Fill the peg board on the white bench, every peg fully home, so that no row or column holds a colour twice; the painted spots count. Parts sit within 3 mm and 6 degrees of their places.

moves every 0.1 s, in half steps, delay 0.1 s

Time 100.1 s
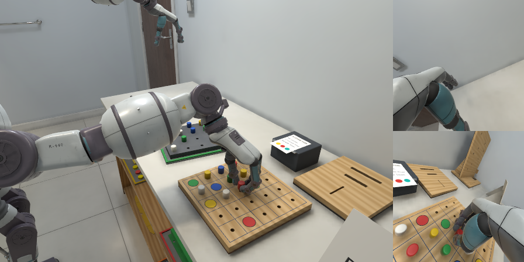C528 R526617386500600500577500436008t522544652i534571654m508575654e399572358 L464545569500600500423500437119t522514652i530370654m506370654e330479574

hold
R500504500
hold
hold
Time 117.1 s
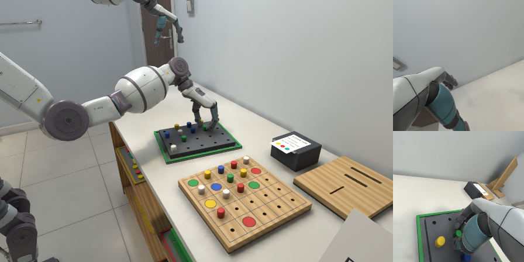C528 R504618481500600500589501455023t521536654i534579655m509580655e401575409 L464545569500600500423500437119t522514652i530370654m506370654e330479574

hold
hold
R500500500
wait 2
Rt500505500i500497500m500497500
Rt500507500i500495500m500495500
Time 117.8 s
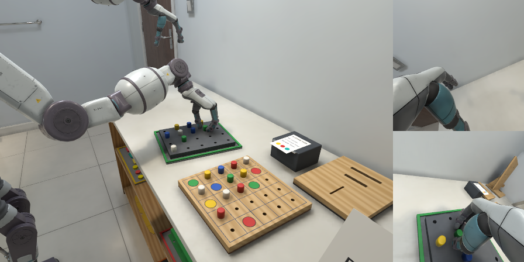C528 R504618481500600501589500455021t521537654i534578655m509579655e401575409 L464545569500600500423500437119t522514652i530370654m506370654e330479574

Ri500495500
Rt500502499i500499500m500499500
Rt501509497i499497499m500496498
Rt502515495i499494498m500493497
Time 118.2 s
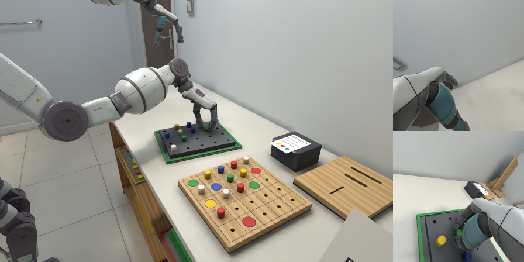C528 R504618481500600501589500455012t521543653i534575655m509575654e401575409 L464545569500600500423500437119t522514652i530370654m506370654e330479574

R500494500t502516495i499492498m500492497
R500484500t501516495i499492497
R500468500t501515495
R500454500t501514496
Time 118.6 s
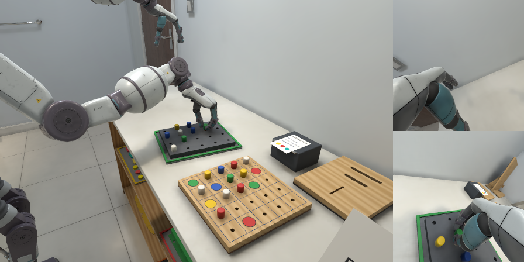C528 R504615481500600501589500455009t522545653i534573654m509575654e401575409 L464545569500600500423500437119t522514652i530370654m506370654e330479574

R500444490t501513496i498494498
R503440473e516492478
R507446443498504500500t501512496e514494460
R515460413498506500500i499494498m500493497e511500443
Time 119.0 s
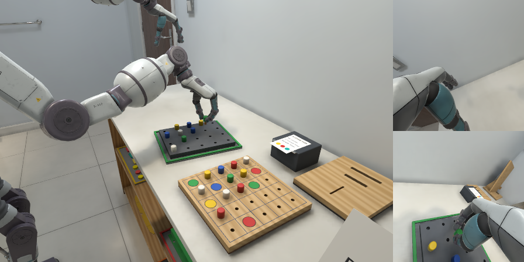C528 R505603476500600500589500454009t522545653i534573654m509575654e403574405 L464545569500600500423500437119t522514652i530370654m506370654e330479574

R517480394500506502500t501511496i499495498e502506430
R517494386500506502500e496508423
R517498386500506500500e494506424
R517498386500508500500t500513496i499494498e492502424
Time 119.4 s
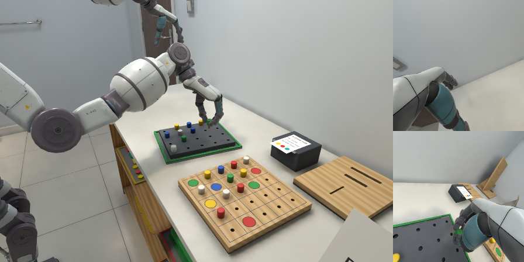C528 R508601454500600501587500451009t522544652i534573654m509575654e403575390 L464545568500600500423500437119t522514652i530370654m506370654e330479574

R517502384500508500500t501515495i499493498m499492496
R517500386500506500500t501516495m499491496
R517502386498506500500
R517502386498508500500
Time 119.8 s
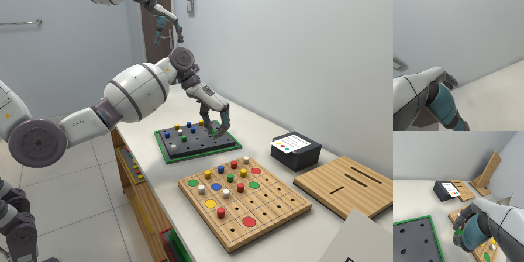C528 R512601431500600501585500447009t522545652i534573654m509575654e401575376 L464545569500600500423500437119t522514652i530370654m506370654e330479574

R517500386498508500500e492492430
R517500386500506500500e491490428
R517500384500506500500t500514496m500492497e490488431
R517500386500506500500
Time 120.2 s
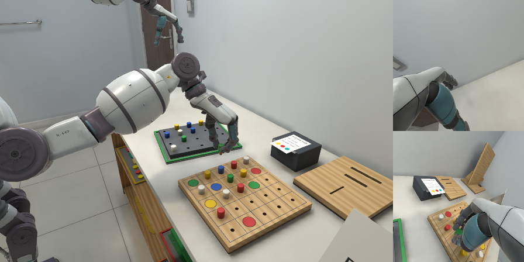C528 R515601408500600500582500443009t522545653i534573654m509575654e399574362 L464545569500600500423500437119t522514652i530370654m506370654e330479574

R517500386500508500500
R517502386498508500500t500513496i498494498m500493497
R516504390498506500500t500512496i499495498
R516504399500506500500t500511496
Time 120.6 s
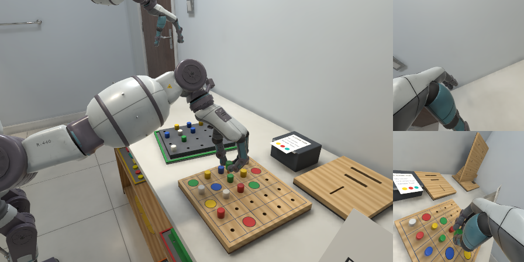C528 R519601385500600500579500439009t521545653i534573654m509575654e396571351 L464545569500600500423500437119t522514652i530370654m506370654e330479574

R512510412500506500500t500510497i499495499e489486457
R510514429500506498500m499494497
R506520450t500512496m499493497
R503524473t500511496
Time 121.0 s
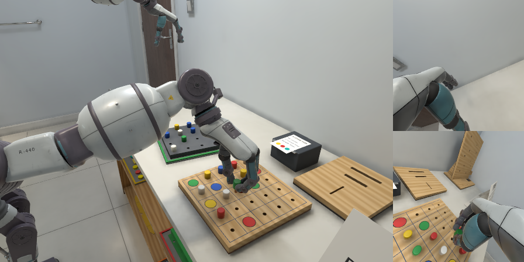C528 R521604370500600501577500436009t521544653i534573654m508575654e394569344 L464545568500600500423500437119t522514652i530370654m506370654e330479574

R502520489
R502514498
R500510500
Rt500512497
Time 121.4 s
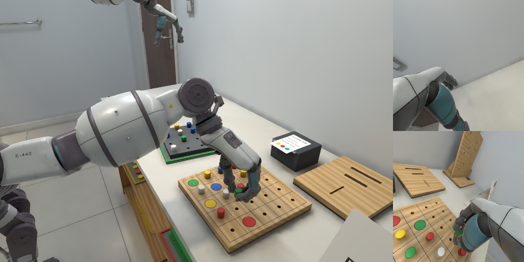C528 R521607368500600500577500436009t521544652i534573654m508575654e393570344 L464545569500600500423500437119t522514652i530370654m506370654e330479574

Rt500513496i499494498
hold
Rt500512496
R500502500
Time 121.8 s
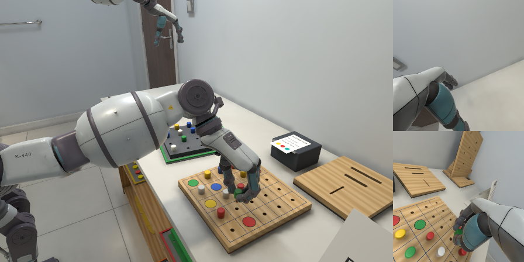C528 R521608368500600500577500436009t521544653i534573654m508575654e393570344 L464545569500600500423500437119t522514652i530370654m506370654e330479574

R500516502t500511497i499495498
R500530502
R500534502
R500528500i499496499
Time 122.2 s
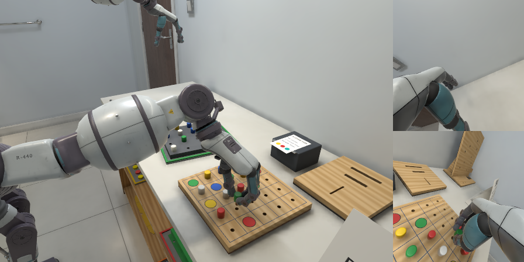C528 R521612369500600500577500436009t521544653i534573654m508575654e393571345 L464545569500600500423500437119t522514652i530370654m506370654e330479574

R500520500t500511497m500494498
R500514500t500510497
hold
Rt500509497
